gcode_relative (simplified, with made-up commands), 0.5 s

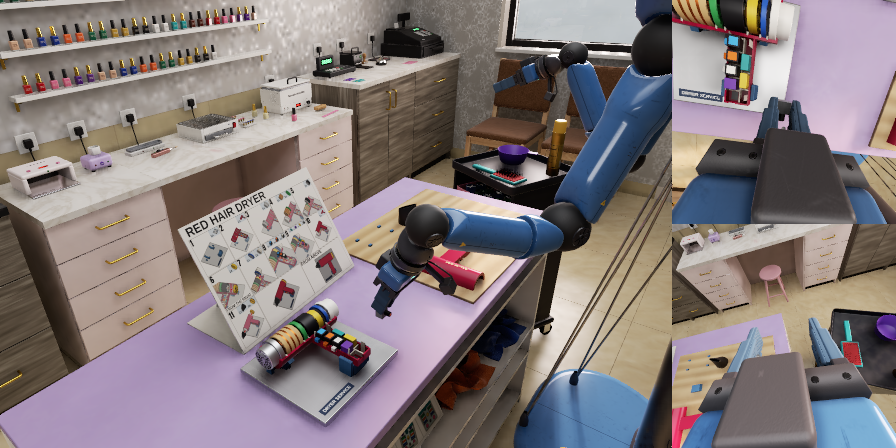R 553 -254 385, 88 -8 -47, -9 -100 0, 68. L 411 628 127, 41 0 -91, 0 -100 0, 19. Base. Camera -47 1305 730, 57 -68 -46, -77 -63 -4

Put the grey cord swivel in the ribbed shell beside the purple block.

T2 G91 G1 X0.0 Y0.0 Z0.0 A0.0 B0.0 C0.0 S0.0
M100 (base) -1.2 80.4 0.0
